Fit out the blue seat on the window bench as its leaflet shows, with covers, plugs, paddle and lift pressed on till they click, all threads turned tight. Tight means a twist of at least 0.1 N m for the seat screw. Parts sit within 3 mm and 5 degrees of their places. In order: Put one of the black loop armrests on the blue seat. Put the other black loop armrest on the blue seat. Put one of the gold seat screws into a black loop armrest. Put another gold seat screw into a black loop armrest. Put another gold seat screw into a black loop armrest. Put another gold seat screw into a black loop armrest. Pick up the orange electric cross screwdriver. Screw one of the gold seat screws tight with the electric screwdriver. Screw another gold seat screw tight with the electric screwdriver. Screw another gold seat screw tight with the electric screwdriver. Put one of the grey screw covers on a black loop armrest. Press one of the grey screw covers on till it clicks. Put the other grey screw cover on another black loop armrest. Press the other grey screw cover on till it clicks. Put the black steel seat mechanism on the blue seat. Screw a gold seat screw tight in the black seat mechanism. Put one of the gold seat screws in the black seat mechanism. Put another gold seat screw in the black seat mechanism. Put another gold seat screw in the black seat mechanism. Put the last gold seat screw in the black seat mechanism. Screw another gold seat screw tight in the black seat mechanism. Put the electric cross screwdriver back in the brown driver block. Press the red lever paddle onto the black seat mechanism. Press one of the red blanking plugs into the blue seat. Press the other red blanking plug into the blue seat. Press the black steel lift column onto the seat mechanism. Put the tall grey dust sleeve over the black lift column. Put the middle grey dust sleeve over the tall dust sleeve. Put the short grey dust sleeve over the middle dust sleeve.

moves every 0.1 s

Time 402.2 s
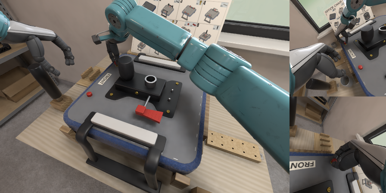C548 R465572370501600501452500588010t515534624i524560625m506559625e536541309 L433553332521598494473499404041t515481624i523426625m506425626e373538263

R500505500e503499500
R500504500e502499501
R500505500
hold
hold
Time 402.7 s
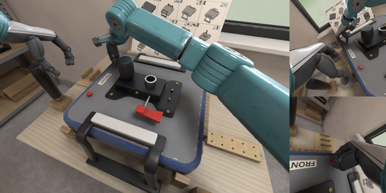C548 R465573370500600501452500588010t515534624i524559625m506559624e536540309 L433553333521598494473499404041t515481624i523426625m506425626e373538263

R501504501t501508498i499495498m501497499
R500505501t502517495i498491497m500493498
R500506500t504526489i497487495m500489495
R500508500t504527489i497487495m499488495
R501510500i497486495
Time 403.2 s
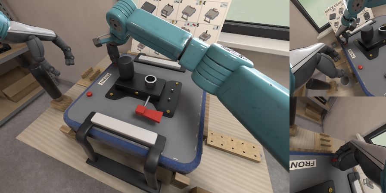C548 R465574370500600501453499588008t515536624i523559625m507559625e536541310 L433553333521598494473499404041t515481624i523426625m506425626e372538263

R500512499m499487494
R500513499
R501514499
R501514499
R501513499t503526488i498487495
